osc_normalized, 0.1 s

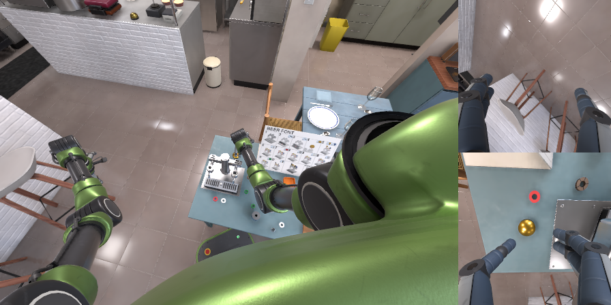R 577 -299 898, -3 3 -100, -87 50 3, 59, tips 0 -39 145, 12 37 147, -12 37 147. L 688 442 1044, 45 16 -88, -89 4 -45, 126, tips 0 75 145, 12 -74 147, -12 -74 147. Base. Head -23 60. Camera 97 -26 1819, 46 -20 -87, -40 -92 0

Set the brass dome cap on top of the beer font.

[0.022, -0.002, -0.082, -0.002, -0.002, 0.048, 0.05, 0.000, 0.000, 0.000, 0.000, 0.000, 0.000, 0.000, 0.000, 0.000, 0.000, 0.000, 0.000, 0.000, 0.000, 0.000, -1.00, 0.000, 0.000, 0.000, 0.000, 0.000, 0.000, 0.000, 0.000, 0.000, 0.000, 0.000, 0.000, 0.000, 0.000]
